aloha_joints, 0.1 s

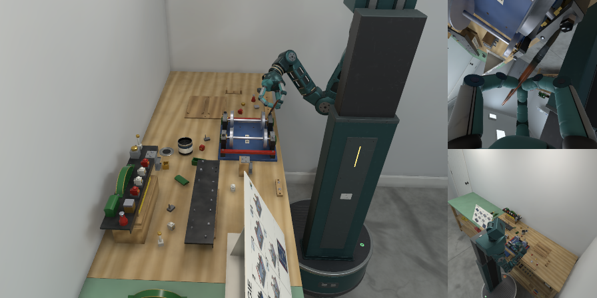R joints -73 9 132 56 -96 -152, -33 321 156, -81 -8 -58, 10 -99 -2, 5, tips 0 -17 136, 7 4 136, -6 4 137. Torso joints 669. Base. Camera -1317 496 854, 81 2 -58, 3 -100 1
[-1.274, 0.149, 2.296, 0.983, -1.677, -2.648, 0.03, 0.000, -0.017, 0.136, 0.007, 0.004, 0.136, -0.006, 0.004, 0.137, 0.669, 0.000, 0.000, 0.000]

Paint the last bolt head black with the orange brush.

[-1.270, 0.154, 2.309, 0.988, -1.688, -2.634, 0.00, 0.000, -0.012, 0.134, 0.002, 0.001, 0.133, -0.002, -0.002, 0.132, 0.669, 0.000, 0.000, 0.000]
